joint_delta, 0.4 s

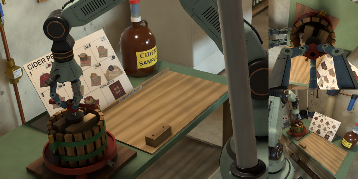R joints -35 25 86 -5 62 49, 440 303 234, 1 0 -100, 98 -21 0, 28, tips 0 -21 146, 17 9 146, -22 13 145. Torso joints 270. Base. Camera -476 1050 865, 58 -67 -46, -78 -62 -8

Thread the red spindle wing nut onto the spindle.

R501501498498500962485t500524487i475484483m527478481 B500500500
